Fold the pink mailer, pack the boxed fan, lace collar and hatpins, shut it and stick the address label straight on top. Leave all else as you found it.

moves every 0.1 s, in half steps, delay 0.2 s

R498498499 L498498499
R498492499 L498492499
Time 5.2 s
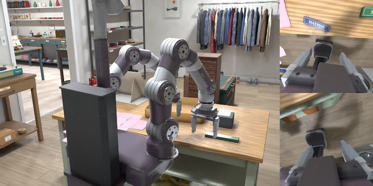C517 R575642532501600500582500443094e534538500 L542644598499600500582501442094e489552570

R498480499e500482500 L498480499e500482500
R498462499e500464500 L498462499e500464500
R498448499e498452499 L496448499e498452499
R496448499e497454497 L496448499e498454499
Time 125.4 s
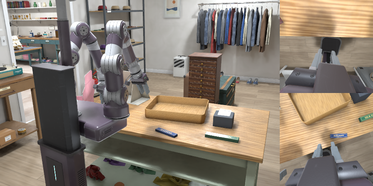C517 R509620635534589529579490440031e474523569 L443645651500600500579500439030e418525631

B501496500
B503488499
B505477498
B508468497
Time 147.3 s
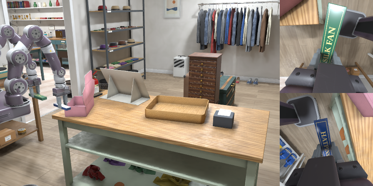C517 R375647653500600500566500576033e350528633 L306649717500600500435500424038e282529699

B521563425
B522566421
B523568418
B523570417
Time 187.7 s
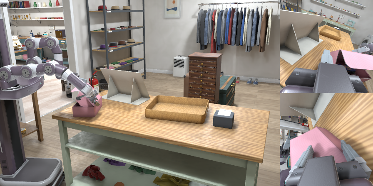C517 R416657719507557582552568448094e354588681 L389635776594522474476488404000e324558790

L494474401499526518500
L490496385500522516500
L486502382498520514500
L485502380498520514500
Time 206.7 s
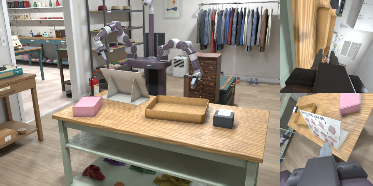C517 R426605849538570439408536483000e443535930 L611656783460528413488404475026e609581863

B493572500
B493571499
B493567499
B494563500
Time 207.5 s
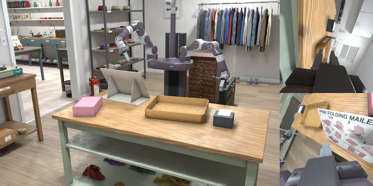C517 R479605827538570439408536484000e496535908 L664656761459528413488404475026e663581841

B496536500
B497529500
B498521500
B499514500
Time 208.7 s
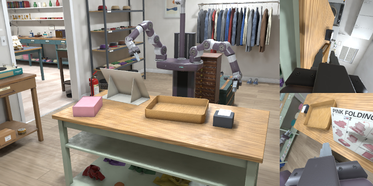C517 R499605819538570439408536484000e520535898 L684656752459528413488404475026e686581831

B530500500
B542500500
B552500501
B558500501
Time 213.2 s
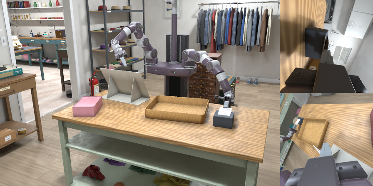C517 R473605768538570440408536483000e493535848 L643664674458509410496400492000e647608769

L507462519
hold
hold
hold
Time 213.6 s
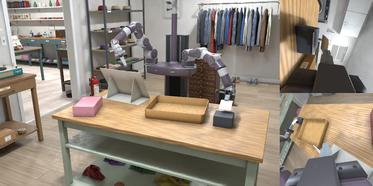C517 R473605769538570440408536483000e493535848 L646653679458504409499400497000e649598771

R473498522500508500500 L478464511
R448498540500514500500 L457434522500502500500
R433498550500518500500 L430432535
R438500547500518500500 L412452543500504500500
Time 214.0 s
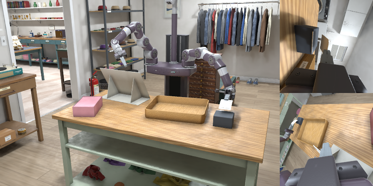C517 R471605770537570439408536485000e492535849 L644651679457503410499400497000e649595771

R459500528502512501500 L403462544500506500500
R485500510 L403464544
L403464546500506500500
R501498502 L402464548
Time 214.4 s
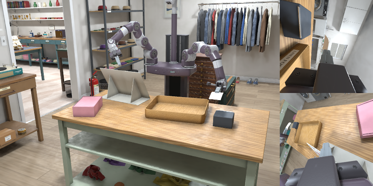C517 R459605778530570435407536496000e489534854 L628640687456504410499400496000e641578772

L402464548500506500500
L402464548
L404464549500506500500
L404464549
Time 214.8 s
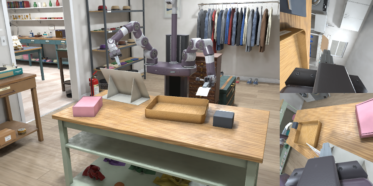C517 R459605778530570436407536496000e489534854 L609633697454504411498400496000e629567774

L406464549500506500500
L406464549
L405464551500504500500
L405464551500504500500
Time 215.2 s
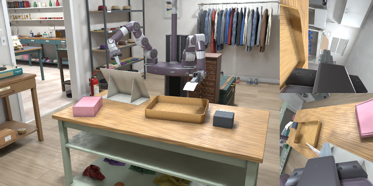C517 R459605778530570436407536496000e489534854 L589626706451505413498400496000e616557778

L407464552500506500500
L409466552
L411466553500504500500
L409464554500506500500
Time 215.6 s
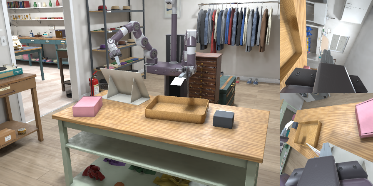C517 R459605778530570436407536496000e489534854 L570619717449506414497400495000e603549785

L409464554
L411464555499504502500
L413466555500504500500
L413464555500504500500
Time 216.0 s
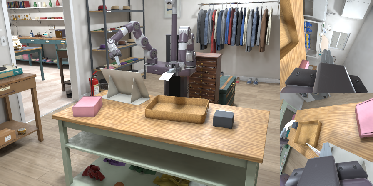C517 R459605778530570436407536496000e489534854 L551612728447506415497400495000e591543796

L412464557502506501500
L412464557
L414464558500504500500
L414466558500504500500
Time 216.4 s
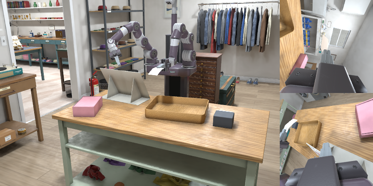C517 R459605778530570436407536496000e489534854 L532605739445506417496400495000e582538807

L414464558500506500500
L416466556
L416464556502504501500
L421466555502504501500
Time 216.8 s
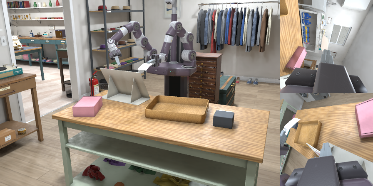C517 R459605778530570436407536496000e489534854 L514598751443506418496400495000e577535818

L451480536
L482492514
hold
hold
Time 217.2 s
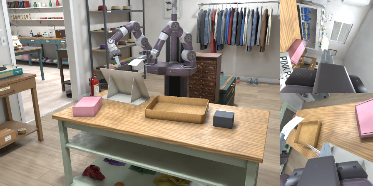C517 R459605778530570436407536496000e489534854 L498592762442507419496400494000e573534824

hold
hold
L506498502
hold
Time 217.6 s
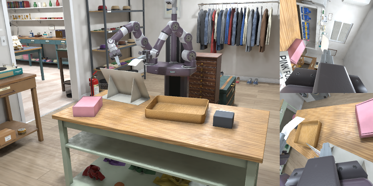C517 R459605778530570436407536496000e489534854 L498592761441507419496400494000e573534824

L506498500
hold
hold
hold
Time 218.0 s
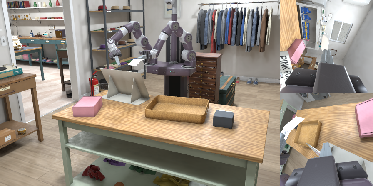C517 R459605778530570436407536496000e489534854 L498592761441507419496400494000e573534824

B497500500
B488500500
B474500500
B461500500
B450500500
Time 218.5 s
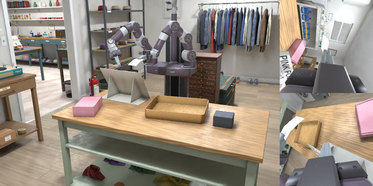C517 R459606779530571436407536496000e490534855 L499593762441507419496400494000e574534826

B441500500
B436500500
B435500500
B436500500
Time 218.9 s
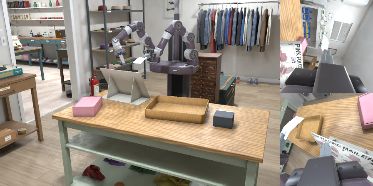C517 R469605797530570435407536496000e500533873 L509592781441507419496400495000e583534843

B442500500
B450500500
B460500500
B473500500
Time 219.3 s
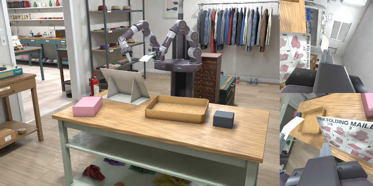C517 R481605821530570435407536496000e512534895 L521592804441507419496400495000e595534866

R500502494500500500500 B487500500
B497497500
B501491500
B502484500
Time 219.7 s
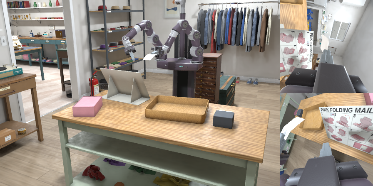C517 R487604832530570435407536496000e517534906 L527592815441507419496400495000e601534877

B503476500
B504468500
B504461501
B504455501
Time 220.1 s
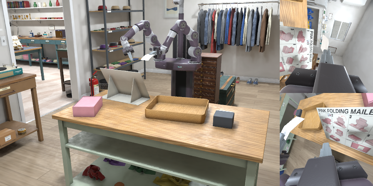C517 R482605833530570435407536496000e512534909 L521592816441507419496400494000e595534879

B505448500
B506444500
B507439500
B507435501
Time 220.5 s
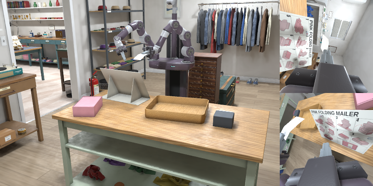C517 R465605840530570435407536496000e495534915 L504592823441507419496400494000e578534886

B507432501
B507429500
B507427500
B507426500
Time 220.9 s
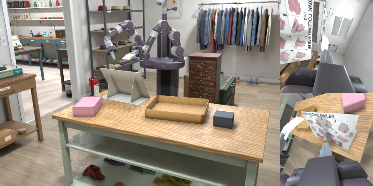C517 R443605848530570435407536496000e470534925 L483592831442507419496400494000e553534896

B507426501
B507428501
B507430500
B507432500
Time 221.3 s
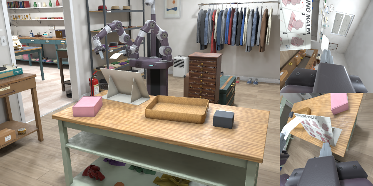C517 R415605860530570435407536496000e442534937 L454592843442507419496400494000e525534907

B507435500
B506440501
B506444500
B505450500
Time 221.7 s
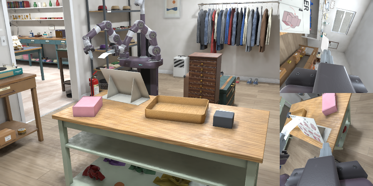C517 R385605872530570435407536495000e415534947 L424592855442507419496400494000e499534918

B504456500
B504462501
B503470500
B502477500
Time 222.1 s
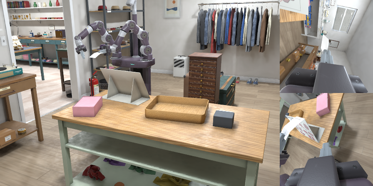C517 R365605880530570435407536495000e395534955 L404592863442507419496400494000e479534926

B501484500
B501492500
B501496502
B500495508
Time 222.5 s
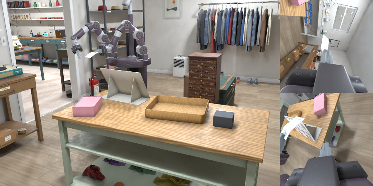C517 R355605884530570435407536495000e386534959 L395592867442507419496400494000e469534930

B500489515
B501483522
B502477529
B502472535
